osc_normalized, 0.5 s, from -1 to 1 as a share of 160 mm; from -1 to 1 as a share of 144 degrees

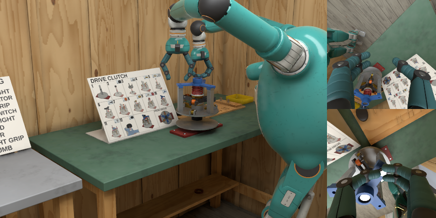R 451 -170 234, -7 -6 -100, -75 -65 9, 2, tips 0 -10 128, 12 9 130, -12 9 131. L 408 239 316, 1 0 -100, 95 33 1, 50, tips 0 34 145, 12 -33 147, -12 -33 146. Base. Camera -167 1655 604, 39 -88 -26, -91 -41 -1

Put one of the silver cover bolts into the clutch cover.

[0.000, 0.000, -0.019, 0.000, 0.000, 0.000, 1.00, 0.000, 0.000, 0.000, 0.000, 0.000, 0.000, 0.000, 0.000, 0.000, 0.000, 0.000, 0.000, 0.000, 0.000, 0.000, 0.21, 0.000, 0.000, 0.000, 0.000, 0.000, 0.000, 0.000, 0.000, 0.000, 0.000, 0.000, 0.000]
